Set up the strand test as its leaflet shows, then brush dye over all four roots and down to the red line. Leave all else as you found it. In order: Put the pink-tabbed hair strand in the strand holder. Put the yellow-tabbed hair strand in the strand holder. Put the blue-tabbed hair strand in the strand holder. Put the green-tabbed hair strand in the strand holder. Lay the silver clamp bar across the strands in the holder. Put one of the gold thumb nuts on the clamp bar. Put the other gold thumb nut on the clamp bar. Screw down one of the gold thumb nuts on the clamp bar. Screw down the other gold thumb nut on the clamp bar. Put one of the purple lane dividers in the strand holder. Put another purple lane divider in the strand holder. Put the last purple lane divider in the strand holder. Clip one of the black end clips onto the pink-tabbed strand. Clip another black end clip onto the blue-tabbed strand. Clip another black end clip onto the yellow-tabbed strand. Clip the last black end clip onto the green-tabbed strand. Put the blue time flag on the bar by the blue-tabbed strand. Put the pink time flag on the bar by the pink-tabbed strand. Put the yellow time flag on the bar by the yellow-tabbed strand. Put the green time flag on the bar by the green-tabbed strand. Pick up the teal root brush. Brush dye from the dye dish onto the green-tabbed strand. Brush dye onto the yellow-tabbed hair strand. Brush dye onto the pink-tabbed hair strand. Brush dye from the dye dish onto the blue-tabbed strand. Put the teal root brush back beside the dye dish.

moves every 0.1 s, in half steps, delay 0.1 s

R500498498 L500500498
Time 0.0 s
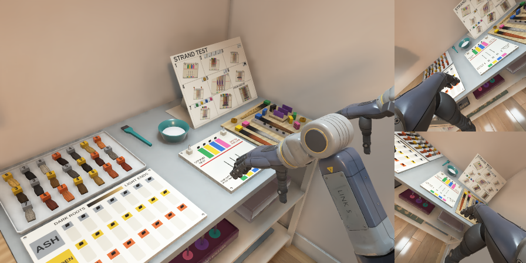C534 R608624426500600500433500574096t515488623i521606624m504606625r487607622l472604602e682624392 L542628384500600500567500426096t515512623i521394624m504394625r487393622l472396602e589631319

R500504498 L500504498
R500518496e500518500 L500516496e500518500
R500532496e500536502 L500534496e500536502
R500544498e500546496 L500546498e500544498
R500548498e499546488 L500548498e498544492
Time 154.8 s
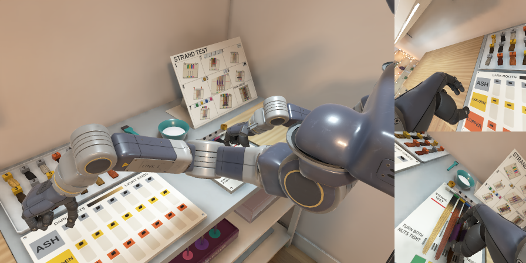C534 R538663459501600499431501573028t515517624i515575625m506545563r490542556l478542551e623645464 L431634358501600500600499498036t516479624i524428626m506428625r490460566l478461560e509619395

R502502500
hold
hold
R502502500t501511498i501489498r500501500
R502506500t500504500i500496500r500501500
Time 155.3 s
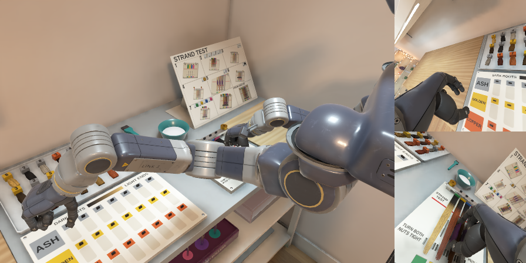C534 R537664459501600499431501573028t515517624i515575625m506545563r490542556l478542551e623645463 L431634358501600500600499498036t516479624i524428626m506428625r490460566l478461560e509619395

Rt500499500i500501500r500499500
Rt500498500i500502500r500499500
R502498500t500497500i500503500
R502492500t500496500i500504500
R506476506t500492500i500510500m500499505r500499502l500498504
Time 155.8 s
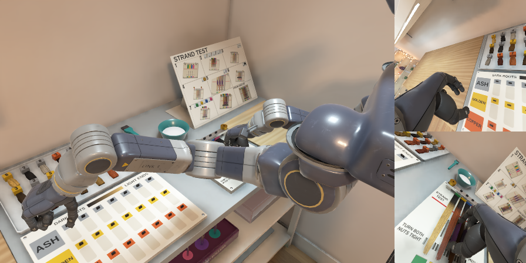C534 R538664459501600499431501573033t515513624i515578625m506545563r490542556l478542551e623645463 L431634358501600500600499498036t516479624i524428626m506428625r490460566l478461560e509619395

R515462515502500498500m500499506r500499506l500499503
R532462537m500500506l501498506e519484521
R549470560502498498500m500500506l501499503e547488516
R566484579502498498500m500500505r500500502l500500502e570496503
R574494593504500498500r500500502l500500502e582500492
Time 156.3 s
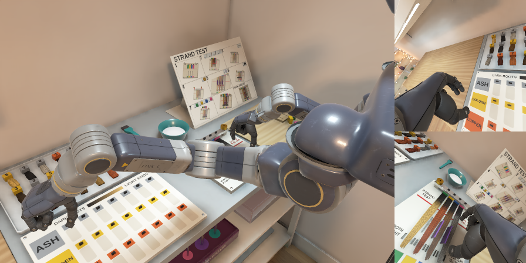C534 R548656472503600501431501572044t515506624i515587625m506544572r490541562l478540556e632642467 L431634358501600500600499498036t516479624i524428626m506428625r490460566l478461560e509619395

R576498597504498498500m500500502r500500502e579498486
R576500597504498498500r500500502e573494485
R576500597504500498500r500500502l500500502e565490487
R576498595504500496500
R576498595l501500501
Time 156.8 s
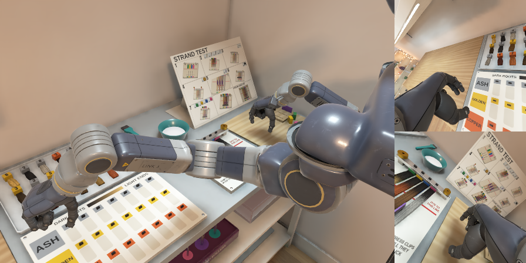C534 R569656500505600504430501571044t515506624i515587625m506544574r490541565l478539559e652641463 L431634358501600500600499498036t516479624i524428626m506428625r490460566l478461560e509619395

R576498597504498498500r500500501
R576500597504498498500e540478500
R574500595504500498500e534472508
R574498595504500496500e527472511
R574498595506498496500e521474513
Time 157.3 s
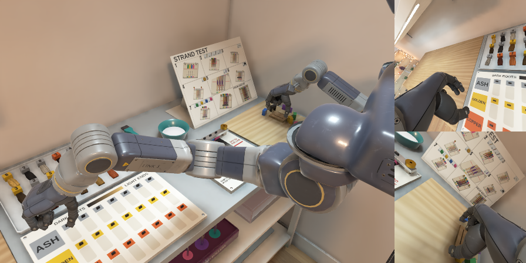C534 R590656527508599507429501571044t515506624i515587625m506544574r490541566l479539559e662635463 L431633358501600500600499498036t516479624i524428626m506428625r490460566l478461560e509619395

R570500589e517474515
R562504577504500498500e511478516
R545510556
R527516531
R513510513502500500500
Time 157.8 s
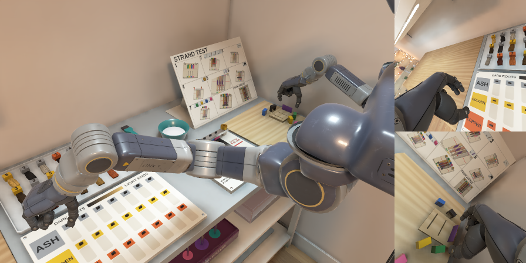C534 R604658546510599509429500570044t515506624i515587625m506544574r490541566l479539559e665630466 L431633358501600500600499498036t516479624i524428626m506428625r490460566l478461560e509619395

hold
hold
hold
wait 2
R500498496
R498498494
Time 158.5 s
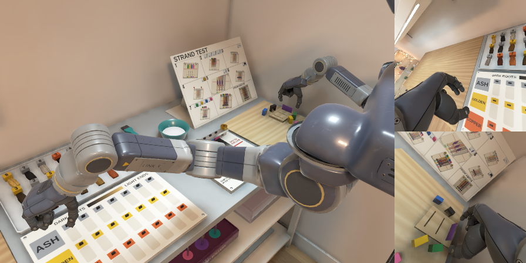C534 R605659547510599510429500570044t515506624i515587625m506544574r490541566l479539559e665630466 L431633358501600500600499498036t516479624i524428626m506428625r490460566l478461560e509619396

hold
hold
hold
R500510502t500505500i500495500
R500522504500498500500
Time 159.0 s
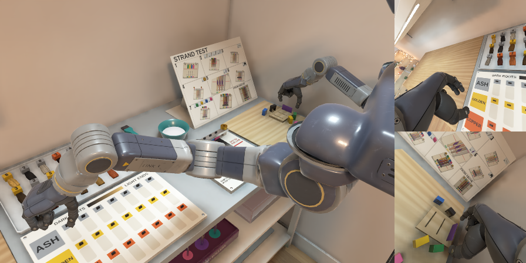C534 R605660546510599510429500570043t515507624i515586625m506544574r490541566l479539559e665631466 L431633358501600500600499498036t516479624i524428626m506428625r490460566l478461560e509619396

R498522502t500505500i500495500
R500516498t500505500i500495500
R500508498i500495500
Rt500504500i500495500
Rt500503500i500495500
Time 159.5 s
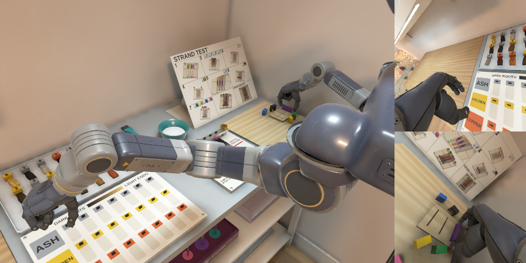C534 R604664547510599510428500570031t515514624i515578625m506544574r490541566l479539559e664632465 L431633358501600500600499498036t516479624i524428626m506428625r490460566l478461560e509619396

Rt500504500i500495500
Rt500499500i500499500
Rt501505500i501495499r500500499
Rt501511499i501489498m500500497r500500497l500500497
R502496498t501515498i501486498
R502488498i501487498m500500497r500500497
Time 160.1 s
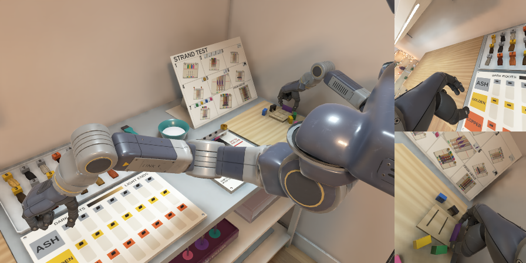C534 R604664547510599510428500570028t515516624i515574625m506544572r490541564l479540557e664632465 L431633358501600500600499498036t516479624i524428626m506428625r490460566l478461560e509619395

R500480496t501516497i502485497m500500497r500500497l501501498
R496470492m500500497l501501498
R489462484m500500497r500500497l501501498
R474452463t501515498m500500497l500500498e504486510
R459450444m500500497r500501497l500500498e502490508
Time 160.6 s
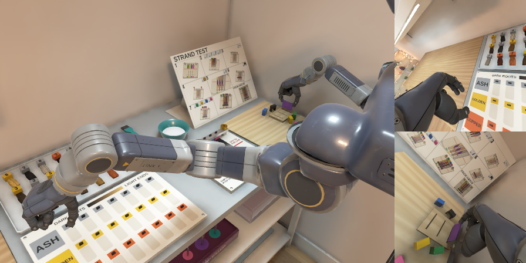C534 R601655543509599510428500570027t515517624i515574625m506544567r490541560l479541554e665630466 L431633358501600500600499498036t516479624i524428626m506428625r490460566l478461560e509619396

R445466424500502500500e492504502
R432486411m500500497r500501498l500500498e484516497
R430498407e476520497
R430500407m500501498r500501498l500501499e470518501
R430500405e464516506
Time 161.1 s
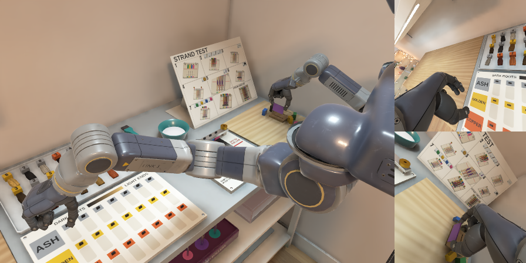C534 R583651519510599510429500570028t515516624i515574625m506544563r490542557l478541552e661634466 L431633358501600500600499498036t516479624i524428626m506428625r490460566l478461560e509619395

R430498407500502500500e458512512
R430498407e451510518
R430500407e443508523
R430500407e435504523
R432498407e427502521
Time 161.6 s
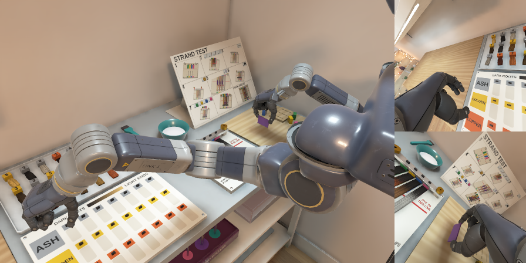C534 R563651494510599510430500571028t515516624i515574625m506545563r490542556l478541551e646636470 L431633358501600500600499498036t516479624i524428626m506428625r490460566l478461560e509619396

R432498407498502500500e415500522
R430500407e405496518
R430500407e400494511
R432500407e398490503
R434502411500500500500
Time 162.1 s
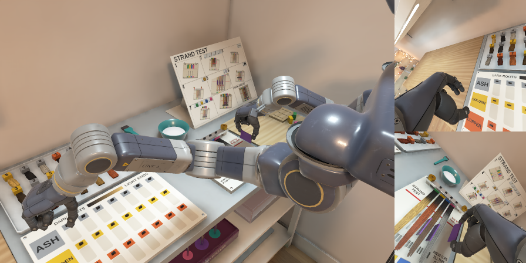C534 R544651468510599510430500572028t515516624i515574625m506545563r490542556l478541551e620635474 L431634358501600500600499498036t516479624i524428626m506428625r490460566l478461560e509619396

R440508419
R455526438
R472540459
R487538481
R498526494500500502500
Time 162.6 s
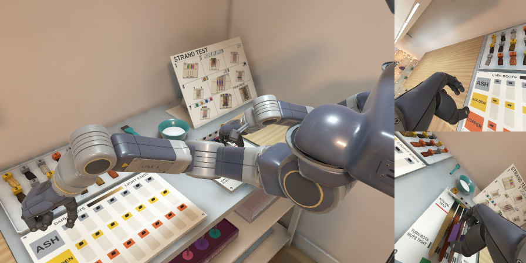C534 R532658453510599510430500572028t515516624i515574625m506545563r490542556l478541551e607637468 L431634358501600500600499498036t516479624i524428626m506428625r490460566l478461560e509619395

R502514500
R502504500500500500500
Re498494506
hold
hold
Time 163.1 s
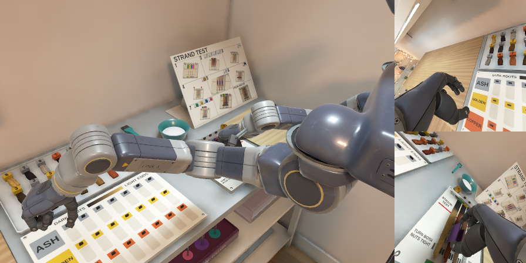C534 R532660453510599510431500572028t515516624i515574625m506545563r490542556l478541551e607637469 L431634358501600500600499498036t516479624i524428626m506428625r490460566l478461560e509619395

hold
hold
R504498500
hold
R504500502
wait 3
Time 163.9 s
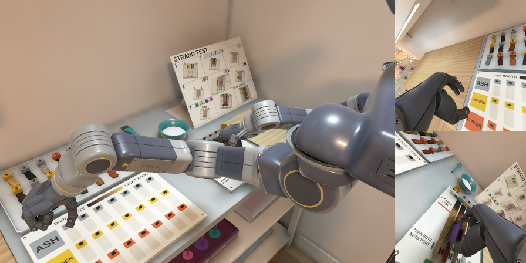C534 R533660453510599510431500572028t515516624i515574625m506545563r490542556l478541551e608637469 L431634358501600500600499498036t516479624i524428626m506428625r490460566l478461560e509619395

R500500500
R500502502498502500500
R500506502
R502508500
R502510500
R502510500
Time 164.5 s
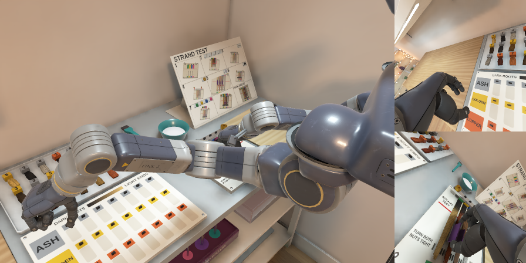C534 R532662454510599509431501573028t515516624i515574625m506545563r490542556l478541551e609638468 L431634358501600500600499498036t516479624i524428626m506428625r490460566l478461560e509619395

R502510500
R502510500
hold
hold
hold
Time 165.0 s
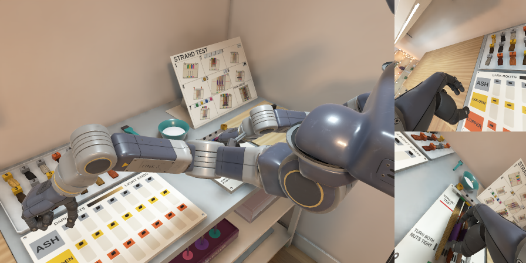C534 R532664454510599509431501573028t515516624i515574625m506545563r490542556l478541551e610639468 L431634358501600500600499498036t516479624i524428626m506428625r490460566l478461560e509619395

R502504498t500508499i500493499
R502506498t500499500i500499500
R502504500t500498500i500501500
Rt500497500i500503500
R502496500t500497500i500504500
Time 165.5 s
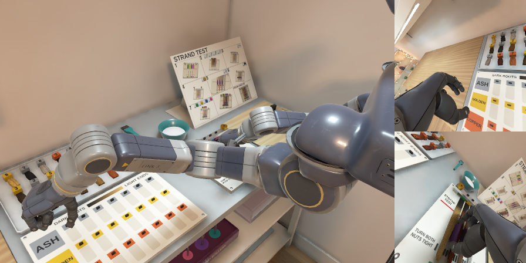C534 R532665454510599509431501573032t515514624i515576625m506545563r490542556l478541551e610639467 L431634358501600500600499498036t516479624i524428626m506428625r490460566l478461560e509619395

R502492500t500495500i500507500m500499503r500499502l500499501
R502478500t500497500m500499506r500497503l500499504
R504464502t500499500r500499506l500499503
R513462517m500500506r500499504l501498503
R526468537498502500500m500500506r500500503l501499504e523488521
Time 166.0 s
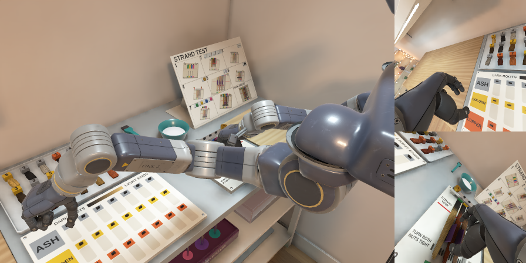C534 R533659455510599509431501573038t515510624i515583625m506544569r490540561l478540555e609637469 L431634358501600500600499498036t516479624i524428626m506428625r490460566l478461560e509619395

R541482562498504502500r500500502l501499504e555496520
R554494584498506504500r500500502e581506512
R560500595498506504500r500500502l500500502e590508506
R563500601498506502500r500500502e590506500
R565498603498506502500e584502492
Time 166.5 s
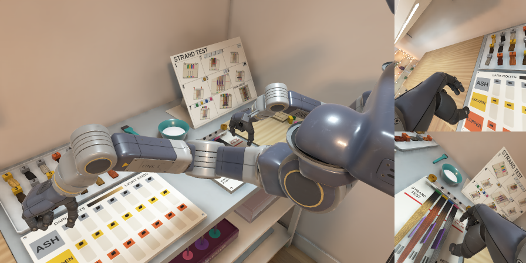C534 R547657479508599506435501576038t515510624i515583625m506544574r490540565l479539559e630638472 L431633358501600500600499498036t516479624i524428626m506428625r490460566l478461560e509619395

R565498601498506504500r500500501e576500491
R563500601498506504500e566498489
R563500601498506504500e556494489
R565498601498508504500e548490494
R565498601498508504500e540488498
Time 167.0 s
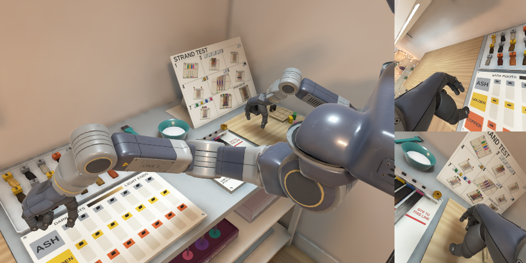C534 R564657507505600503440501580038t515510624i515583625m506544574r491540566l479539560e648637469 L431634358501600500600499498036t516479624i524428626m506428625r490460566l478461560e509619395

R563498601498506504500e532484501
R563498601498506504500e526482505
R563500601500506504500e520480509
R563500599500506504500e515478513
R558502591498506502500e507476518
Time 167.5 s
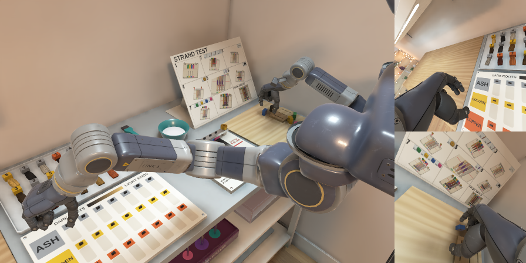C534 R581657536501600501444500583038t515510624i515583625m506544574r491540566l479539560e655632471 L431633358501600500600499498036t516479624i524428626m506428625r490460566l478461560e509619395

R552508580500506502500e503480516
R535514556500504502500
R522518533500502502500
R511512514
hold
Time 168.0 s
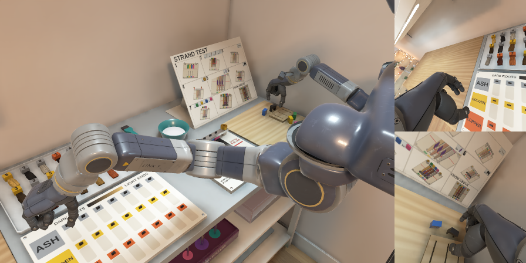C534 R590660550500600499447500585038t515510624i515583625m506544574r491540566l479539560e656629473 L431633358501600500600499498036t516479624i524428626m506428625r490460566l478461560e509619395

hold
hold
hold
hold
R498498496
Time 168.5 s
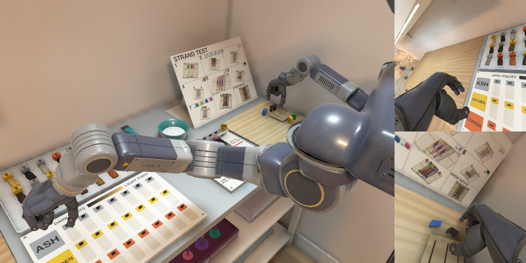C534 R590660550500600500447500585038t515510624i515583625m506544574r491540566l479539560e656629473 L431633358501600500600499498036t516479624i524428626m506428625r490460566l478461560e509619395

hold
hold
hold
hold
hold
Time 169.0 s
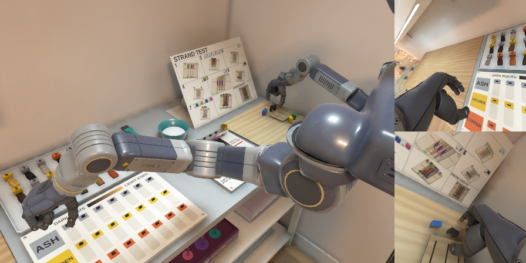C534 R590660550500600500447500585038t515510624i515583625m506544574r491540566l479539560e656629473 L431633358501600500600499498036t516479624i524428626m506428625r490460566l478461560e509619395

hold
hold
hold
Ri500499500
R500500498t500509500i500491500
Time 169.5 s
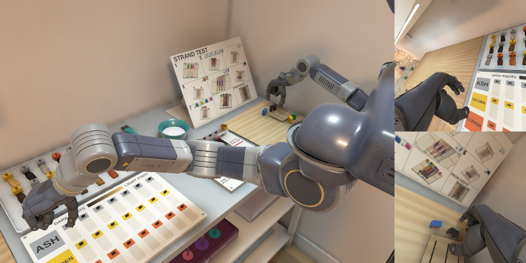C534 R590660550500600500447500585038t515510624i515583625m506544574r491540566l479539560e656629473 L431633358501600500600499498036t516479624i524428626m506428625r490460566l478461560e509619395

R500502498t500512500i500488500
R500502498t500511500i500488500
R500502498t500510500i500495500
R500506498t500503500i500495500
R500512498t500503500i500496500
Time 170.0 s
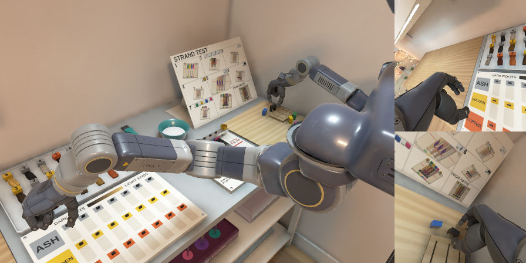C534 R590662550500600500447500585017t515525625i515570625m506544574r491540566l479539560e655630472 L431633358501600500600499498036t516479624i524428626m506428625r490460566l478461560e509619395

R500514498t501505499i501493499
R500512498t503525492i504475491m500500498r500501498l500500498
R500508498t501507498i501493498m499500500r499500500l500500499
R500504498t499495501i498507502m500500501l500500501
R502502498t499492502i498510503r500500502l500500501
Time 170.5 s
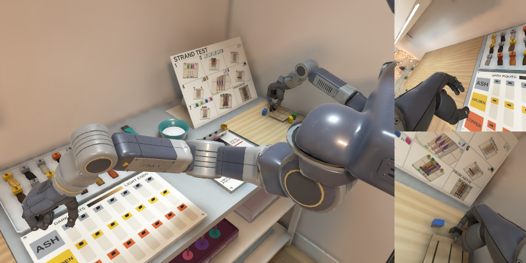C534 R589665550500600500447500585005t516532623i516561624m506544574r490540565l479539559e655631472 L431633358501600500600499498036t516479624i524428626m506428625r490460566l478461560e509619395

Rt499493502i498508502
Rt500498501i500502500
hold
Rt500507500i501494500
R500500498t500507500i500495500
R500502498t500506500i500495500
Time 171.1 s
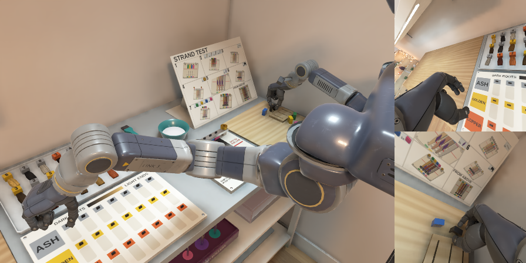C534 R590665550500600500447500585007t515531625i516563626m506544574r490540566l478539560e655631471 L431633358501600500600499498036t516479624i524428626m506428625r490460566l478461560e509619395

Rt500505500i500494500
Rt500505500
Rt500502500i500498500
Rt500507497i501493497m500500499r500500499
Rt501513495i502487495m500500497r500500497l501500497
